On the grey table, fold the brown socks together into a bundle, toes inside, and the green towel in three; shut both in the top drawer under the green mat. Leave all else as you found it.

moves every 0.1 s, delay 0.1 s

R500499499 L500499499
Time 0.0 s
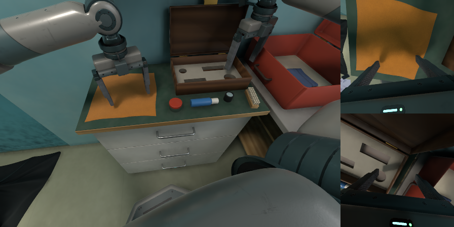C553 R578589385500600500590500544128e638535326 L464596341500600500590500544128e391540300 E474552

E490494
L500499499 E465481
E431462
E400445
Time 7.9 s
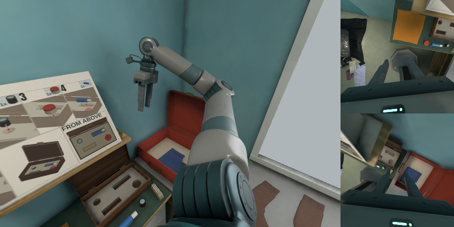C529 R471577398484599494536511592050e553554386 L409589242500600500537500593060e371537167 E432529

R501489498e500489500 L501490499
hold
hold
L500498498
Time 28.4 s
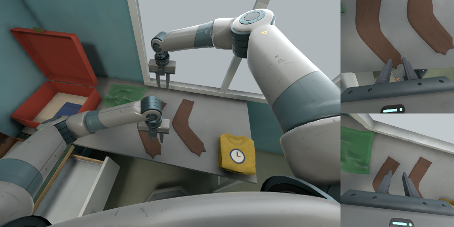C555 R492647395499600500599501490037e559549351 L485667323500600499599500489037e403611305 E492555

hold
hold
R499509498 L499503499
R496520498 L497507498500499500500
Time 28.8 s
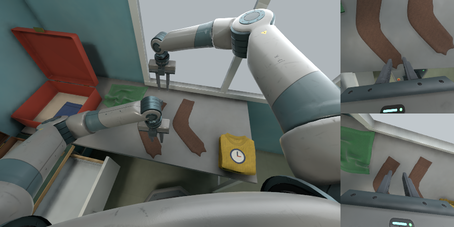C555 R492647395500600500599500490037e560549351 L486667323501600499599499489037e404611305 E492555

R493538496500499500500 L494513498
R490550496500498500500 L493517498501498500500
R489559496e475542495 L492519498501498500500
R489561496501498500500 L492519498
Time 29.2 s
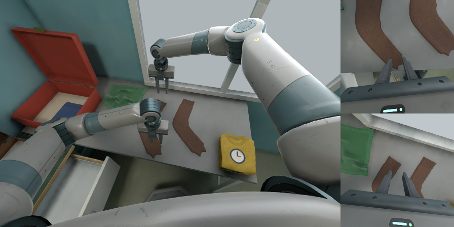C555 R490656394500600500600500491037e557556351 L484670323500600499600499490037e402613303 E492555

R490552496 L493516498501498501500
R493540497 L495513497
R496524498501499500500 L497508498
hold
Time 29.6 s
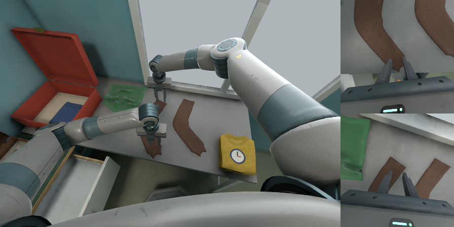C555 R487674393500600500600500492037e550568349 L482676322500600500600500492037e401615300 E492555

hold
R500500499500500500500
R500499499
hold
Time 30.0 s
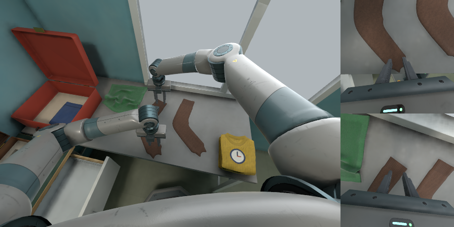C555 R487677393500600500600500493037e548571348 L481677322500600500600500493037e400615300 E492555

R500501499 L500501499
R500512499 L500512499
R500523498 L500523499
R500524498 L500523499
